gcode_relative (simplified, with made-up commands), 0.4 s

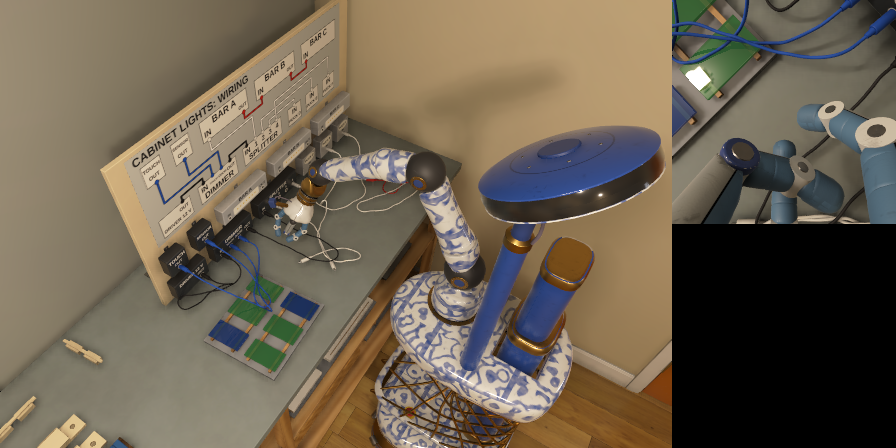R 568 164 126, 26 45 -85, 40 -86 -33, 29, tips 0 28 103, 17 10 146, -17 10 146. Base. Camera -148 904 1360, 38 -53 -76, -82 -57 0

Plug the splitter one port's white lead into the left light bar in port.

G91 G1 X-4.5 Y12.4 Z-11.5 A6.8 B16.1 C-22.9 S28.4
